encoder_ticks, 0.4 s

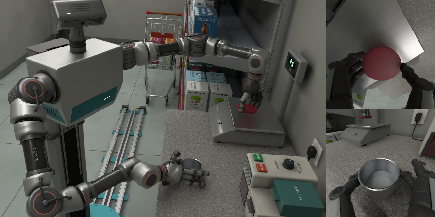R joints 41 29 -73 110 41 -22 96, 559 82 40, 33 90 -30, 94 -34 3, 76, tips 0 -50 145, 23 78 145, 0 43 146, -23 78 145. L joints 100 58 -100 60 -84 91 -103, 619 522 158, 0 -1 -100, -25 -97 1, 86, tips 0 54 145, 23 -43 147, 0 -49 146, -23 -45 147. Torso joints 741. Base. Camera 971 -820 855, -46 74 -49, 83 55 5
2515,2378,1218,3299,2510,1797,3137,76,0,-50,145,23,78,145,0,43,146,-23,78,145,3186,2711,906,2726,1090,3086,872,86,0,54,145,23,-43,147,0,-49,146,-23,-45,147,741,0,0,2048

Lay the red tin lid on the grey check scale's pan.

2515,2379,1218,3300,2510,1797,3137,61,0,-4,133,23,78,145,0,-22,114,-23,78,145,3157,2710,908,2647,1086,3063,795,71,0,6,135,23,-17,143,0,-18,142,-23,-16,142,741,0,0,2048
